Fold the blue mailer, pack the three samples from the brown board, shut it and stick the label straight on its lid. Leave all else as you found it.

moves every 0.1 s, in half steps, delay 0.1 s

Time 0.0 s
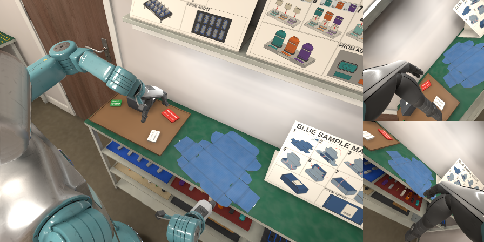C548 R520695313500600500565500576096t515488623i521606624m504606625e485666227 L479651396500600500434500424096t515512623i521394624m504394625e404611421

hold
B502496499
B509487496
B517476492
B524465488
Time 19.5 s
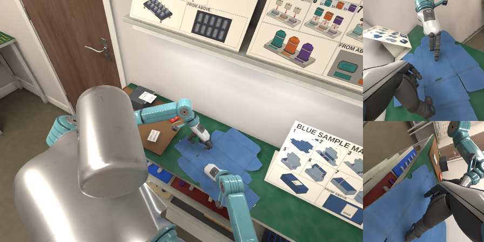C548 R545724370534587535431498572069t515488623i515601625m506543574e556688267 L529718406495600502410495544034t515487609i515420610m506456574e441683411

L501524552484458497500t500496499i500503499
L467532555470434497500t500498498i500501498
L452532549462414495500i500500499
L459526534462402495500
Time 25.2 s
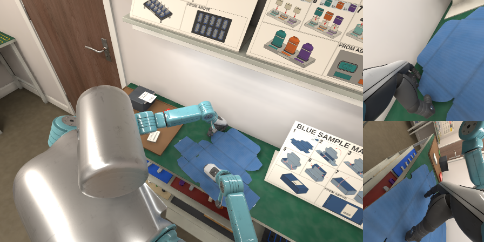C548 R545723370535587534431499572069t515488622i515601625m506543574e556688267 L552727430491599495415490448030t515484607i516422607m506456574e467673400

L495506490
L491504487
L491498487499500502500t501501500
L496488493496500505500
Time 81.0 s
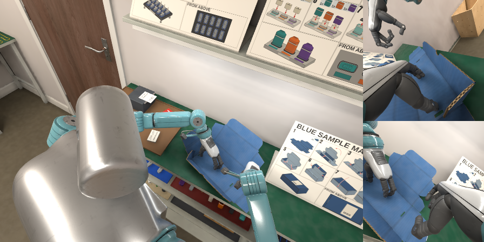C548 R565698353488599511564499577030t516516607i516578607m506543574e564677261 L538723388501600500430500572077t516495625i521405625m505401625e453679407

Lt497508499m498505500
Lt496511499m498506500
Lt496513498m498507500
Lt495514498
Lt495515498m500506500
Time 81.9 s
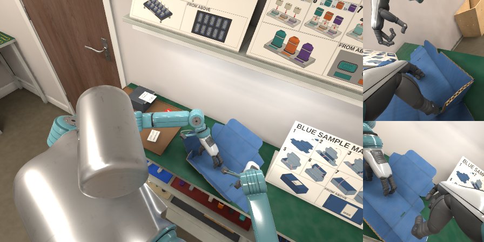C548 R565698353488599511564499577030t516516607i516578607m506543574e564677261 L538723389502600499429502570082t515501625i521406625m503403624e452680408

hold
Li500499500m501508502
Lt498508498
L490520512m501509502
L491508510
L505502512503508505500
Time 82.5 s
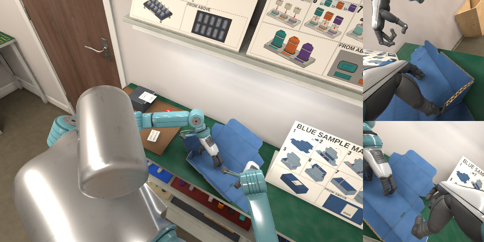C548 R565698353488599511564499577030t516516607i516578607m506543574e564677261 L538723389502600499429502570082t515502624i521405625m504403625e451680408

L530502511501522504500t499504499
R502500501 L545502511501528502500t501495501
L544502515501524502500t502493502
L532502518501514502500m500496500
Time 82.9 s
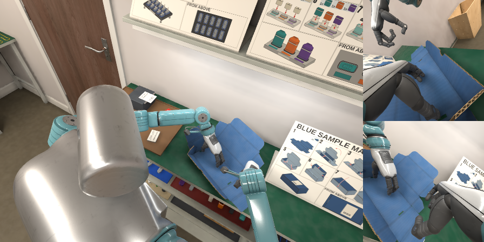C548 R565698354488599511564499577030t516516607i516578607m506543574e564677261 L543723391501600499438502578084t513508623i521405625m505414626e460675405

L518502518502504501500m499495500
L509502517502496501500t501498500m499494500
L509502517502494501500m499494500
L508502517502494501500m499495500
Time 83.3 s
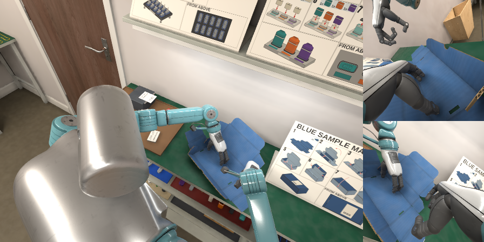C548 R565698354488599511564499577030t516516607i516578607m506543574e564677261 L548723395500600499442501582080t515502625i521405625m505409626e468670401

L506502514502494501500
L496502505502492501500m499497500
L481502488500490500500
L464502473500488500500m500499499
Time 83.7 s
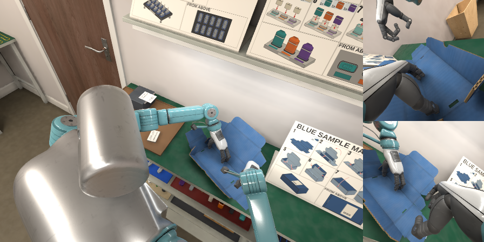C548 R566698354488599511564500577030t516516607i516578607m506543574e564677261 L548723397500600500439500579082t515501624i521405625m504404626e468669401

L455502462500486500500m500500499e433540530
L463506464499490502500m500501500e448528522
L479510479
L493516494m501501500
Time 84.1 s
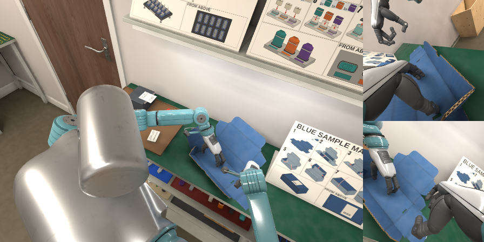C548 R565698354487599511564500577030t516516607i516578607m506543574e564677261 L541723391501600500432500573082t515501624i521405625m503403625e456677407

L496524499499500502500m502502501
L496528499
hold
hold
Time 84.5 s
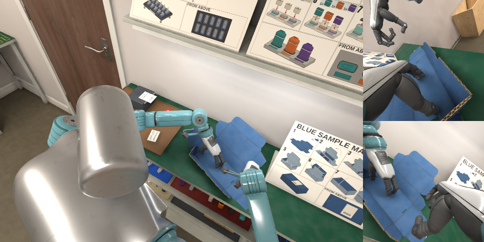C548 R565698353488599511564499577030t516516607i516578607m506543574e564677261 L540723390502600500431501572083t515503624i521405625m503405624e455678407

Lt500497501m502500501
hold
R506502502 Lt500496501m502500502
R533516501501508502500
R560534503503518505500 Lt500495501
R562554502505522506500
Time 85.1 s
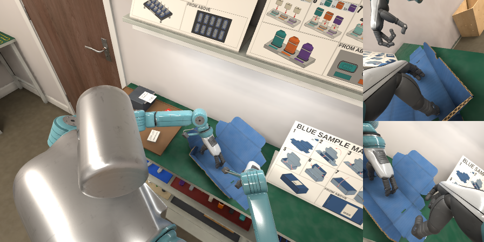C548 R568699354487598512566499575030t516516607i516578607m506543574e564677261 L541723390502600500431501572083t515503624i521405625m504405625e455678407

R551568503505522504500 Lm502499502
R537580502505522504500 Lt500495501
R527584506505520504500 Lt500494500
R523582521505512504500 Lm502499501
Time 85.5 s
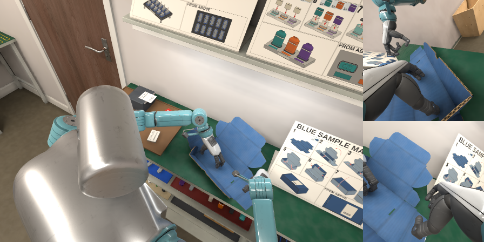C548 R579712354486597517577500564030t516516607i516578607m506543574e560682259 L541723390502600500431502572083t515503625i521405625m504405625e455678407

R520574539507504504500 Lt500496500i500502500m501501500
R504546545507500504500 Lt500491501i500505501m500503500
R485516537507500504500e493510523
R475490515 Lt500492501i500502500
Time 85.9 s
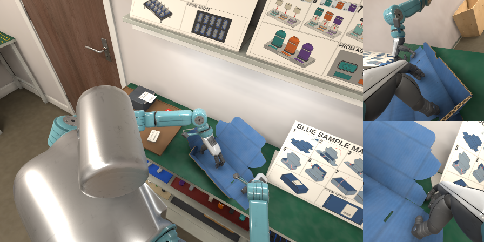C548 R582727361483596522580500560030t516516607i516578607m506543574e556688263 L541723390502600500431501572082t515503624i521407626m504405625e455678407

R472478496 Lt500494501m501502501
R466474488 Lt500495501i500501500m501501501
R461476491 Lt500495501i500500501
R459480496 Lt500496501i500499500
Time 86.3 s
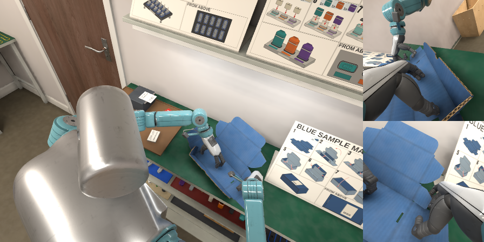C548 R576723361483595524580499559030t516516607i516578607m506543574e556688262 L541723390502600500431501572082t515503624i521407625m503406625e455678407

R458482507
R460484522
R465486535 Lt500496501
R475496543i500499500
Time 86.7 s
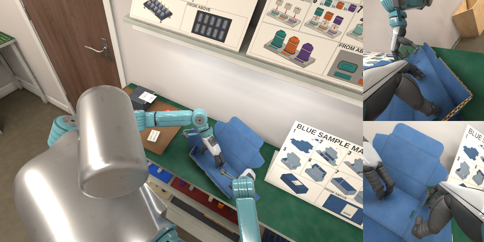C548 R566719363483595524580499560031t516516607i516579608m506543574e554690266 L541723390502600500431501572082t515503624i521407626m503406625e455678407

R485508544i500499500
R494516540 Lt500495500i500501500
R500516529 Lt500493500i500502500
R505502497 Lt500492501m501501501
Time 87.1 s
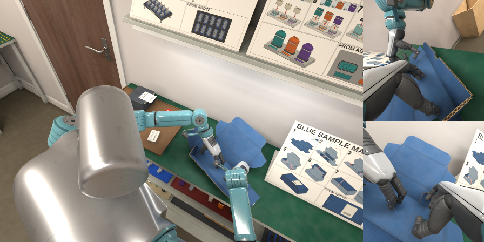C548 R563720371482595524580500560030t516516607i516578607m506543574e553691273 L541723390502600500431501572082t515503624i521407626m503406625e455678407

R510488465 Lt500494501
R528492448 Lt500495501i500500501
R540506441500506500500e514482437 Lt500496501
R536512415499530496500 Li500499500m501501501
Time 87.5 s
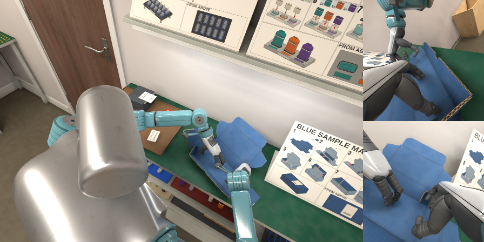C548 R565719366483595524580499560030t516516607i516578607m506543574e554690268 L540723390502600500431501572081t515503624i521408626m503405625e455678407

R516516388498556491500
R477532395497572489500 Lt500493501i500501500
R446544422497570489500 Lt500492501m501502500
R454532457498546491500
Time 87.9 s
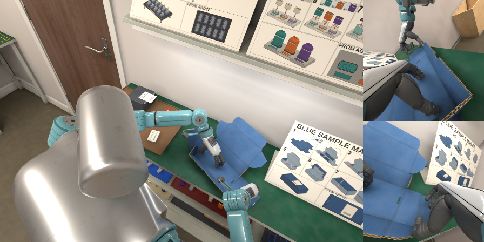C548 R568723345497596527596495529030t516516607i516578607m506543574e549692253 L540723390502600500431501572081t515503624i521408626m503406625e455678407

hold
hold
hold
Lt501493501
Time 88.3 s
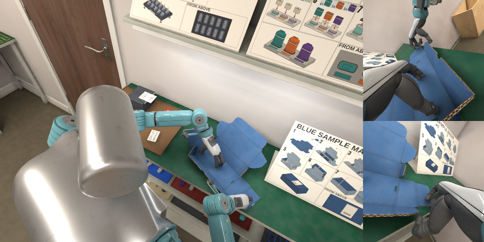C548 R563727340506596527599491509030t516516607i516578607m506543574e542698253 L540723390501600499431501573081t514503624i521408626m504406625e455678407

hold
hold
R502502501 Lt501494501i500501500m500501501
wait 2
R490502514500502500500
R482500526
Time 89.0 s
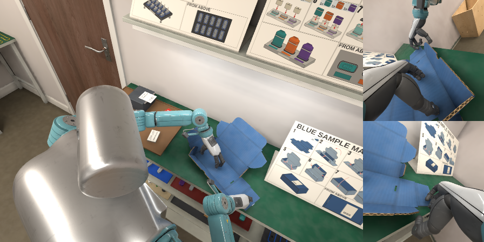C548 R563727340506596526599491509030t516516607i516578607m506543574e542698253 L540723390501600500431501573081t514503624i521408626m504406625e455678407

R495488532
R515478527
R523474528
R523474534e520492539
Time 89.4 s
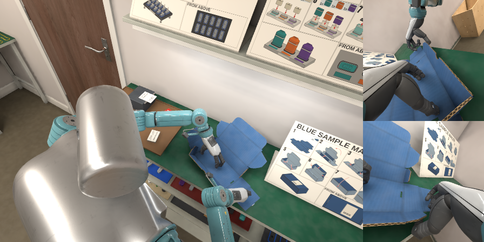C548 R562723346506596526599491509030t516515607i516578607m506543574e541700260 L540723390501600500431501573081t514503624i521408626m504406625e455678407

R517476541
R510480543
R503482538
R499484533t502500500
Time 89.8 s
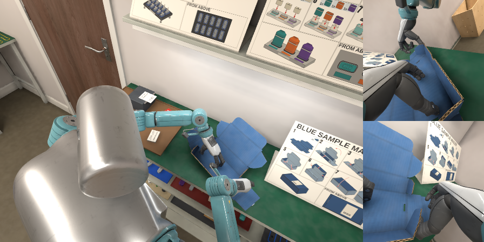C548 R566719353506596526599491509030t514516607i516578607m506543574e544699268 L540723390501600500431501573081t514503624i521408626m504406625e455678407

R483494530
R469504528t505498500
R465516519t504498500 Lt501495501i500499500
R476518510
